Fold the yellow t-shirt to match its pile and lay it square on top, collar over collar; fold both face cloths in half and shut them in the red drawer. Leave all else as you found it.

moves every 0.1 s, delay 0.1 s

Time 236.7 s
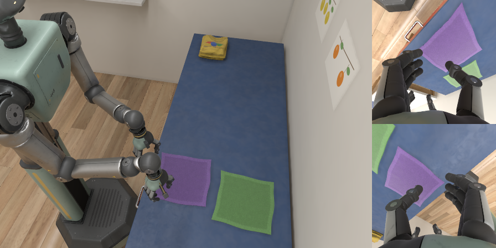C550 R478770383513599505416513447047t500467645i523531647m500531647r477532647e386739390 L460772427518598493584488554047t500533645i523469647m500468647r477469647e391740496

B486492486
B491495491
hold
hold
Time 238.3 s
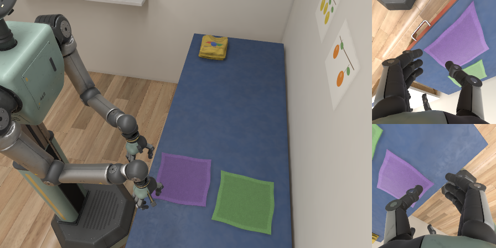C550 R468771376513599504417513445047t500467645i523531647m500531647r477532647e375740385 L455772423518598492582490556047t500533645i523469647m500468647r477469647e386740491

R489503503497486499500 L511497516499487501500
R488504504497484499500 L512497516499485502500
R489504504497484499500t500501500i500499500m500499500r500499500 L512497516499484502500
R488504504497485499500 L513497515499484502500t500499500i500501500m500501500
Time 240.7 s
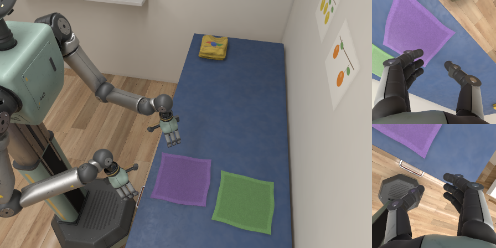C550 R443785393535593492538478410040t500470645i523528647m500528647r477528647e346737353 L485768451508600499458504591043t500531645i523470647m500471647r477470647e405734492

R492505510495485497500t500503500i500498500m500498500r500498500 L510499504499485502500
R492504511495485497500t500501500i500499500m500499500e532480462 L509499504499485502500e513493498
R493504512494486497500r500499500e539478466 L508499504499485501500
R492505513493485497500t500501500e543476472 L508499504499484501500t500499500r500501500
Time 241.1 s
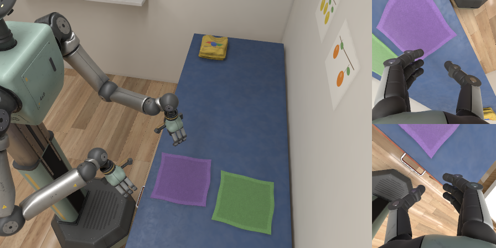C550 R440787397541591492556468423037t500472645i523526647m500526647r477526647e358729334 L490767452506600499438504579043t500531645i523471647m500471647r477470647e410731491

R492505513492486497500i500499500m500499500e546477480 L508499503499484501500
R492505514492486497500t500501500m500499500e549478490 L508499503500484501500
R492505515492486498500r500499500e548482499 L507499503500484501500
R493505515491486497500e544484506 L507499503500485501500i500501500m500501500
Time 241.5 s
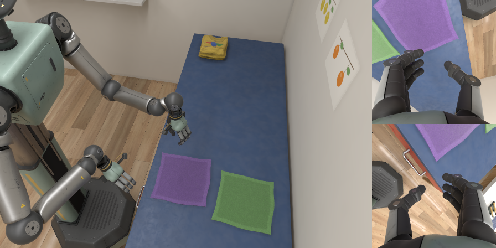C550 R437789402548587491568457441035t500473645i523526647m500526647r477526647e379718325 L494767454504600500421503561042t500531645i523471647m500471647r477471647e414729490

R494505516491486497500m500499500e541488512 L507499502499485502500
R493506516491487497500t500501500i500499500r500499500e538491517 L507499501499484502500
R495505517491487497500t500503500i500498500m500498500r500498500e532494521 L507499501500484501500
R495505517491487498500t500501500i500499500m500499500r500499500e528497522 L507499501500484501500t500499500m500501500r500501500
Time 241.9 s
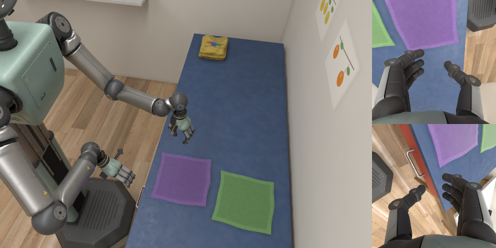C550 R435792408554583489575446462034t500473645i523525647m500525647r477525647e399711330 L497768454502600500408502540042t500531645i523472647m500471647r477471647e418726488

R496503516492488498500e522498521 L506499501499486501500
R496503514493489498500e518499519 L505499500500488501500
R497502511494491498500 L503499500500490501500
R498501508496494499500 L501499500500493500500
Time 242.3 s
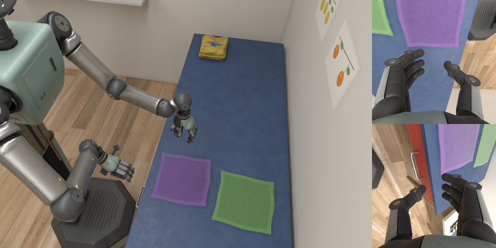C550 R433793414560580490578440482032t500474645i523524647m500524647r477524647e411709340 L500768454500600500402500521040t500530645i523472647m500472647r477472647e422723486

L500498500
L499499500500499500500
hold
hold
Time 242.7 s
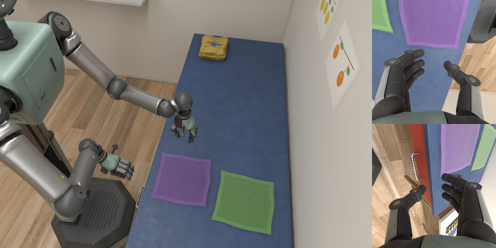C550 R433794416560579490578439487032t500474645i523524647m500524647r477524647e412709343 L501767454500600500401500516040t500530645i523472647m500472647r477472647e423722486

R499500501
R499503501e501503501 L499502501e501502498
R499509501e501509501 L499509501e501508498
R500516500e501516500 L498516501e501515498
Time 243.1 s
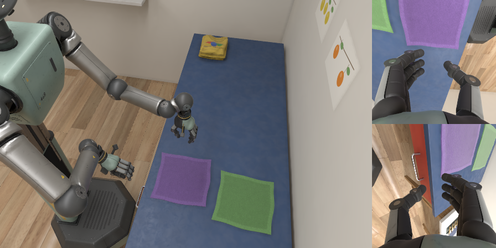C550 R433795416560579490578439487032t500474645i523524647m500524647r477524647e412710343 L501768454500600500401500516040t500530645i523472647m500472647r477472647e423723485

R500521500e502519501 L499521500e501519497
R499524500e503519503 L499523500e500520496
R499522500e502519502 L499521500e500519497
R499519500e500519500 L499519501e501518498
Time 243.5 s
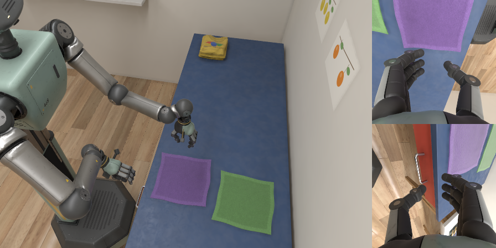C550 R433805416560579490578439487032t500474645i523524647m500524647r477524647e413717345 L501779454500600500401500516040t500530645i523472647m500472647r477472647e422731485

R499517501e499519498 L499517501e502518498
R499517500e500519498 L499517500e501518498
R499519500e500519499 L499518500e501519498
R500518501e500519499 L499517501e502519499
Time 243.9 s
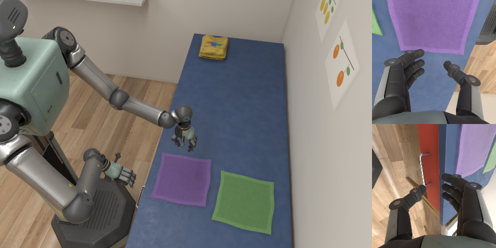C550 R433813416560579490578439487032t500474645i523524647m500524647r477524647e413726344 L501787454500600500401500516040t500530645i523472647m500472647r477472647e422739485

R499519500e500520500 L499518501e502519499
R499518500e500519499 L499518501e502519498
R499519501e500519500 L499519500e501519498
R499518500e500519499 L499518500e501518498
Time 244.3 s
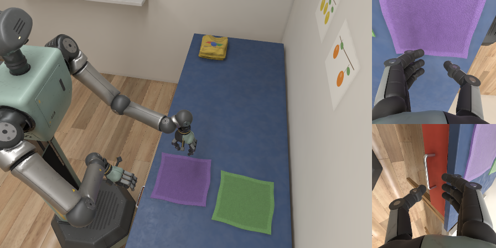C550 R433822416560579490578439487032t500474645i523524647m500524647r477524647e413734344 L501795454500600500401500516040t500530645i523472647m500472647r477472647e422748485

R499517500e500519499 L499517500e501518498
R500513500e498519497 L499513501e503517500
R499507501e497515496 L499507501e504513501
Re498508496
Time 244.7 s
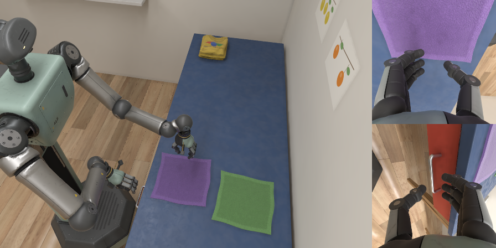C550 R433828416560579490578439487032t500474645i523524647m500524647r477524647e413742344 L501802454500600500401500516040t500530645i523472647m500472647r477472647e422756485

R499500500
hold
hold
hold
R500501501t500501500i500499500m500499500r500499500
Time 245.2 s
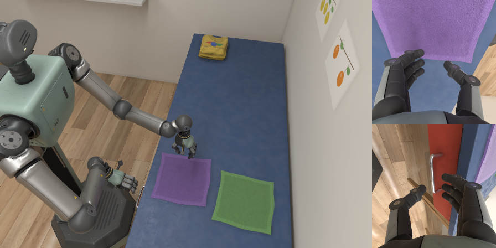C550 R433829416560579490578439487032t500474645i523524647m500524647r477524647e412744343 L501802454500600500401500516040t500530645i523472647m500472647r477472647e423757485

R500503500
R501504500
R502504500
R502504500
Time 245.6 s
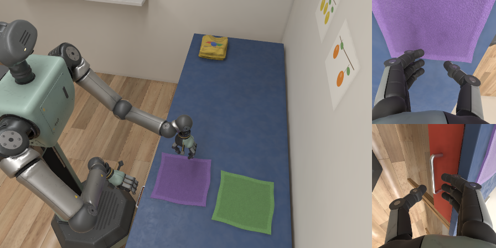C550 R434830416560579490578439487031t500475645i523523647m500523646r477523647e413744343 L501802454500600500401500516040t500530645i523472647m500472647r477472647e423757485

R501505500500499499500t500501500i500499500m500499500r500499500
R501505500t500503500
R502504499t500501500
R502504500
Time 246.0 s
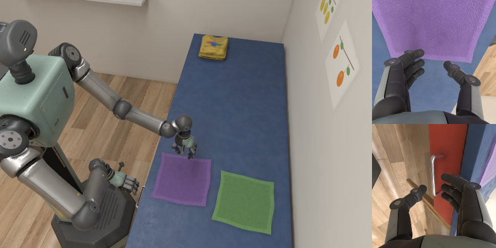C550 R435832416561579490578438487029t500476645i523523646m500523646r477523647e415743345 L501802454500600500401500516040t500530645i523472647m500472647r477472647e423757485

R502504500
R502505499t500501500
R502505499t500505499i500498500m500498500r500498500
R502504500t500501500i500499500m500499500r500499500
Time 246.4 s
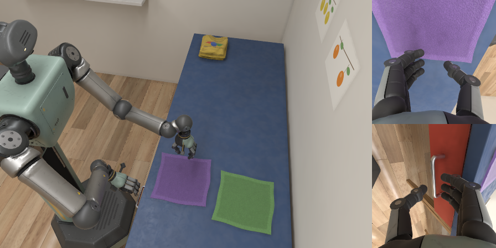C550 R436834415561579490578438487028t500477645i523522646m500522646r477522647e415743346 L501802454500600500401500516040t500530645i523472647m500472647r477472647e423757485

R502504500t500499500
R502504499
R502504500
R502504500
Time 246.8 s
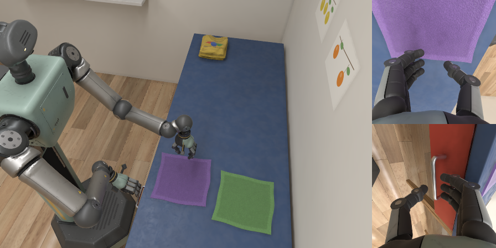C550 R437836415561579490578438487026t500478645i523521646m500521646r477521646e416743347 L501802454500600500401500516040t500530645i523472647m500472647r477472647e423757485

R502505500
R503504500
R503504500
R502504499
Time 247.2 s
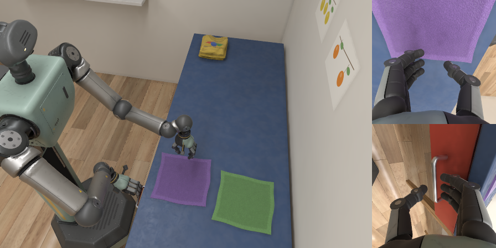C550 R438839415561579490578438487027t500477645i523521646m500521646r477521646e416743348 L501802454500600500401500516040t500530645i523472647m500472647r477472647e423757485

R502504499
R503504500e503499504
R503504500
R502503499
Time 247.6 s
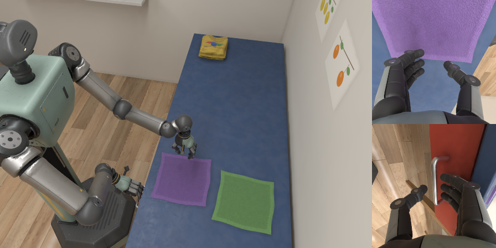C550 R440841415561579490578438487027t500477645i523521646m500521646r477521646e417743349 L501802454500600500401500516040t500530645i523472647m500472647r477472647e423757485

R502504499
R502504500
R502504500
R502503499
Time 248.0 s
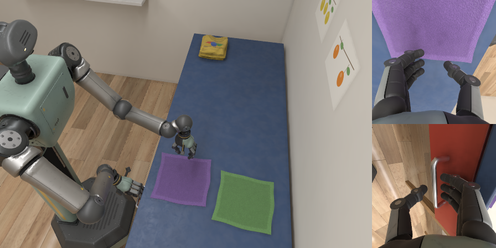C550 R441843415561579490578438487027t500477645i523521646m500521646r477521646e418743351 L501802454500600500401500516040t500530645i523472647m500472647r477472647e423757485

R502502500
hold
hold
hold
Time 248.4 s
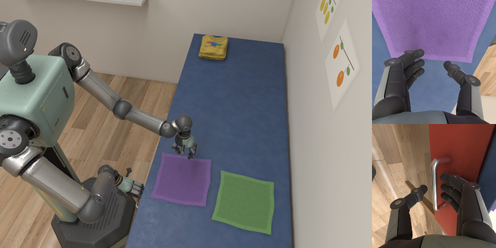C550 R442844415561579490578438487027t500477645i523521646m500521646r477521646e418743351 L501802454500600500401500516040t500530645i523472647m500472647r477472647e423757485

R500499499t500502500i500498500m500498500r500498500
Rt500504500i500495500m500496500r500495500
R501499500m500496500
Rt500504500i500495500m500495500r500495500
R500499500t500504500i500495500m500495500r500495500
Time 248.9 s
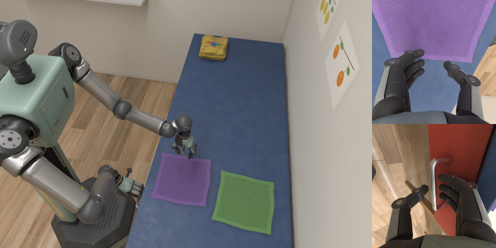C550 R443844414561579490578438487020t500480645i523517646m500518646r477517647e418743351 L501802454500600500401500516040t500530645i523472647m500472647r477472647e423757485

Rt500504500i500495500m500495500r500495500
Rt500504500i500495500m500495500r500495500
Rt500504500i500495500m500495500r500495500
Rt500504500i500495500m500495500r500495500
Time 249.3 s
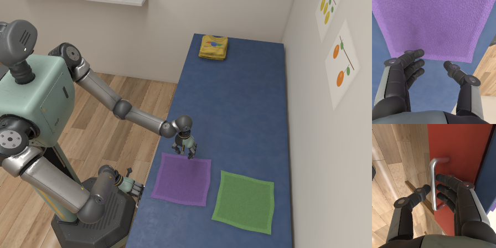C550 R443843414561579490578438487010t500484645i523512647m500512647r477512647e418743351 L501802454500600500401500516040t500530645i523472647m500472647r477472647e423757485

Rt500499500i500500499m500495500r500495500
Rt500504499i500497499m500498499r500498499
Rt500513495i500493497m500494497r500494497
Rt500520490i500488496m500490495r500490495
R497499501t500521489i500488495m500489495r500489495
R495499501t500521489i500487495m500488495r500488495
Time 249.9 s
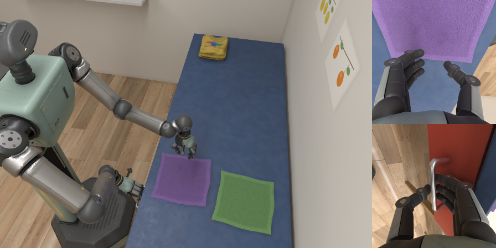C550 R443844414561579490578438487004t500487644i523510646m500509646r477509646e418743351 L501802454500600500401500516040t500530645i523472647m500472647r477472647e423757485

R493498502
R491498502
R488498503
R484498504
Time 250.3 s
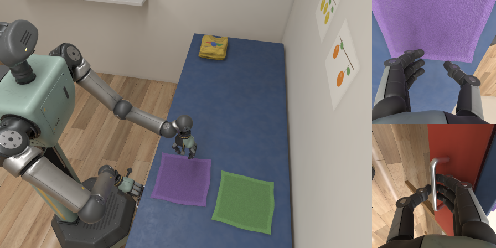C550 R443844414561578490577438487004t500489644i523510647m500510647r477510647e418743351 L501803454500600500401500516040t500530645i523472647m500472647r477472647e423757486

R480498505
R478498505
R477498505
R476497505
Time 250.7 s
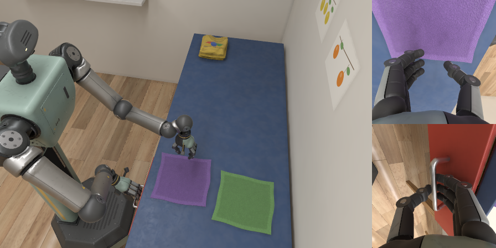C550 R438844415561578490577438487004t500489644i523510647m500510647r477510647e418744352 L501803454500600500401500516040t500530645i523472647m500472647r477472647e423757486

R475497506
R473497506
R472497506
R472497506
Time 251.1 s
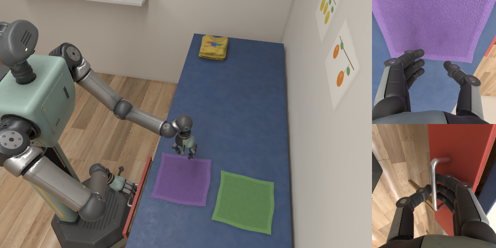C550 R431844416561578490577438487004t500489644i523511647m500510647r477510647e417745354 L501803454500600500401500516040t500530645i523472647m500472647r477472647e423757486

R472497506
R471497506
R471497506
R472497506
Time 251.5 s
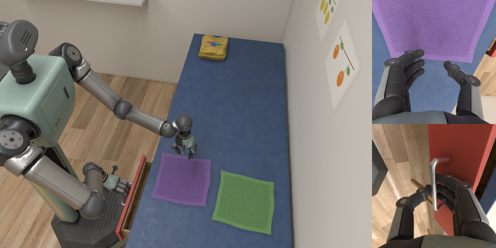C550 R422844418561578490577438487004t500489644i523511647m500510647r477510647e416747357 L501803454500600500401500516040t500530645i523472647m500472647r477472647e423757486

R473497506
R472497506
R471497506
R471497506
